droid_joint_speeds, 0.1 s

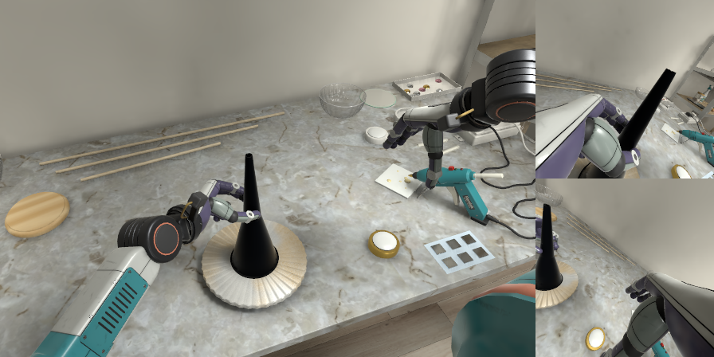R joints 109 56 -79 120 77 -83 63, 515 -152 290, -2 10 -99, 100 7 -1, 93, tips 15 -10 122, 21 103 119, 4 105 123, -13 105 119, -28 102 98. L joints 71 60 -67 102 105 -29 42, 598 121 195, -6 -88 -48, -100 6 0, 30, tips 16 -21 122, 23 -65 123, 7 -67 123, -8 -28 65, -17 -31 57. Torso joints 305. Camera 90 255 740, 70 -24 -67, -33 -94 -1

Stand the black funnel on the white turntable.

[-0.60, 0.29, -0.15, 0.01, -0.36, 0.75, -0.24, 0.00, 0.000, 0.000, 0.000, 0.000, 0.000, 0.000, 0.000, 0.000, 0.000, 0.000, 0.000, 0.000, 0.000, 0.000, 0.000, -0.05, 0.00, 0.00, -0.03, 0.04, 0.01, -0.07, 0.57, -0.004, 0.035, -0.005, 0.000, -0.049, 0.000, 0.000, -0.049, -0.005, -0.004, -0.005, 0.025, 0.000, 0.000, 0.000, 0.020]
